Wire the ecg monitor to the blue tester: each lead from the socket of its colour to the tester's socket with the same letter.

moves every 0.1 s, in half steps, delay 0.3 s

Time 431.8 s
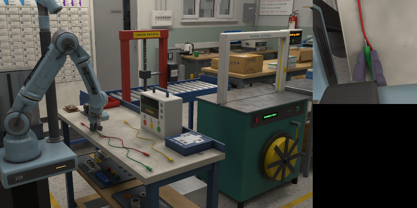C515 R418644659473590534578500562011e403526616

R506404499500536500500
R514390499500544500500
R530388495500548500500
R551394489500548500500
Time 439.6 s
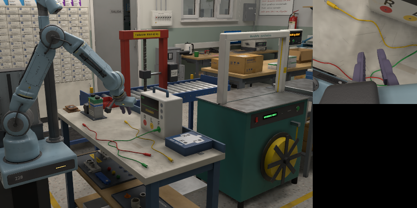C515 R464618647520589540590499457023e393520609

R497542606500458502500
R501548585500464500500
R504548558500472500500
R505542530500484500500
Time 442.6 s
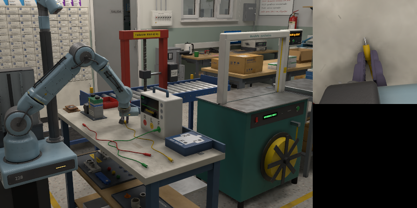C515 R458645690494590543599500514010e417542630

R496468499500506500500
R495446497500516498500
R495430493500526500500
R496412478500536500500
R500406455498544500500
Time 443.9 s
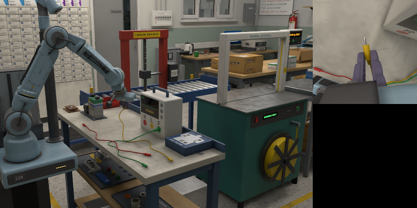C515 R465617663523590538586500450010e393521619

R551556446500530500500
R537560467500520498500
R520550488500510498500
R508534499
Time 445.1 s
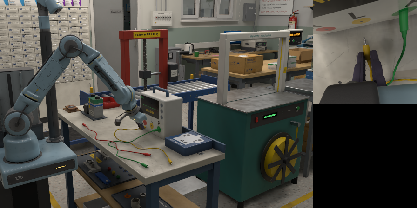C515 R484635639537590525556499417010e409531617

R518500511e506510523
R517500513e507510515
R514500510e506508509
R514500510e506508509
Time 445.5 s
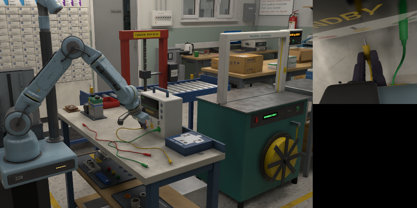C515 R487635641536590525556500417010e411532620

R514500510e506508509
R514500510e508508509
R514500510e508508509
R516500511500500500500e508510509
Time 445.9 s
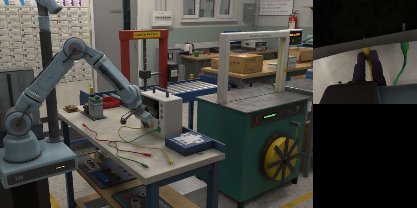C515 R491635643536590525556500417010e412534622

R517502513
R516502509
R516502511
hold
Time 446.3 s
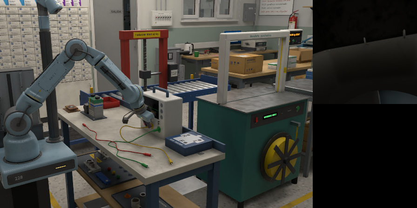C515 R493635645535591524556500417010e413536624

hold
R511502506
R507502503
R502502502
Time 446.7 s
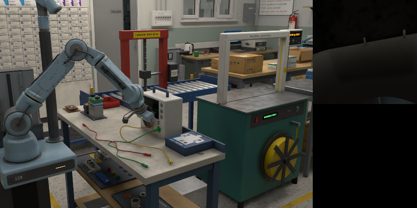C515 R493635645534591524556501417010e413536625

R500502500
R498502500
hold
hold
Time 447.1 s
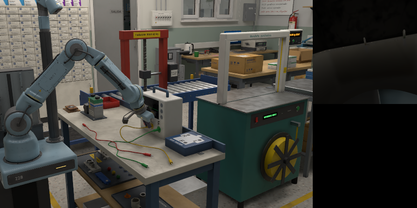C515 R493635645536590524556500417010e413536624

R498502498500500500512
hold
hold
hold
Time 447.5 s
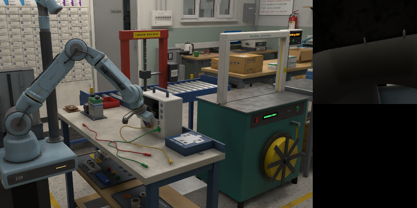C515 R493635645536590524556500417010e413536624

R496492499500498500500
R487478494500496500500
R469466495500490500500
R443460500500476500500
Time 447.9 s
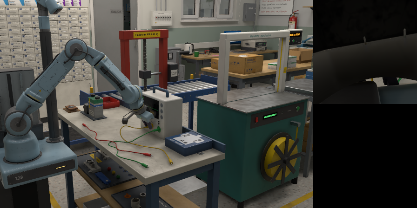C515 R492636645536590524556500417023e413536623

R417462511500460500500
R394472523500448500500
R380486536500440500500
R374496543500438500500e455472476
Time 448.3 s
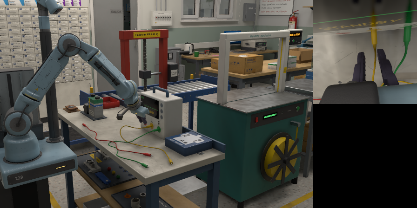C515 R483628644533590529567500426023e407530619

R376502545500438502500e461478487
R374504547500438502500e468482490
R372506545500436502500e470484493
R374506545500436500500e474488501
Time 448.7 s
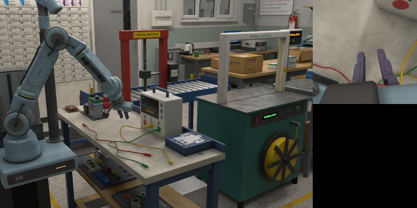C515 R460625651520590539590499456023e396522611

R374508545500436500500e479490506
R376512545500438502500e486496513
R390520542500444502500e499502518
R407528537502450502500e514510524
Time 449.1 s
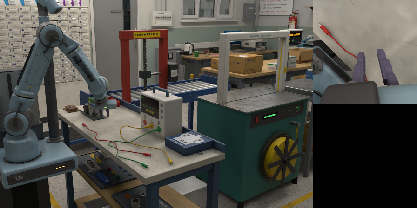C515 R429627663497590543600499509023e389518610

R438532529502464502500e527514524
R467532522500480500500e530516519
R486522513500492500500
hold
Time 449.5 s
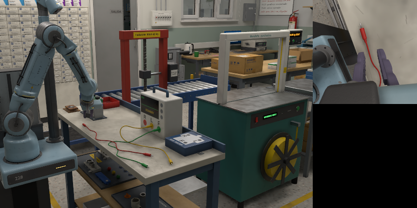C515 R409630671481590539590500544023e388518614

R500502500
hold
hold
hold
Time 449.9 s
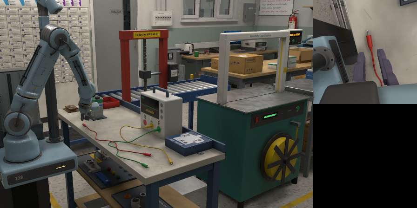C515 R404635674477590538585500553023e393521616

hold
hold
R502500498
hold
R500500500
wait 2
R499508504
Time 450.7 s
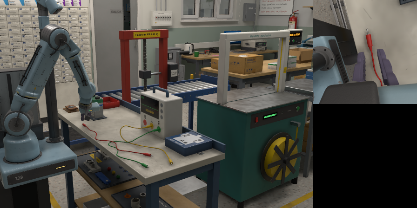C515 R405635674477590538585500552023e393521616

R496516509
R494524513
R495530515
R495532515
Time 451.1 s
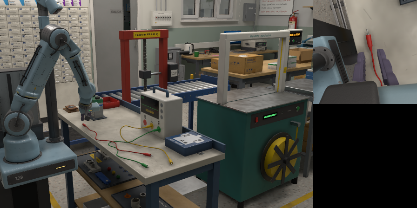C515 R404636674477590538585500552023e394521617

R492528514
R494522509
R497514507
R498508502
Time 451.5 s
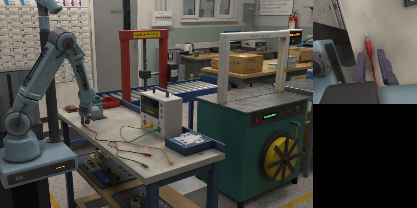C515 R403642677477590537585500552023e400526620

hold
R500502502498500500500
R500502502498500500490
R498502500500500500478
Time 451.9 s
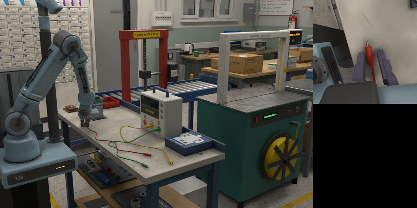C515 R402645679477590538585500552023e404528622

R498502500
hold
hold
hold
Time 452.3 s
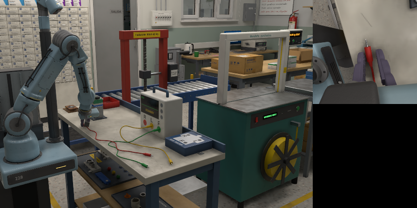C515 R402645679478590537585500552016e403528622

hold
hold
R500488500500502500500
R500470500500506500500
R504446499500518500500
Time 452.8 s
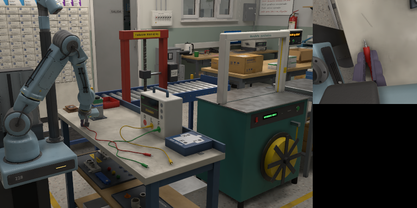C515 R402645679477590537585500552010e403528622

R512428500498532500500
R532414496498544500500
R555412490500550500500
R582428483500554500500
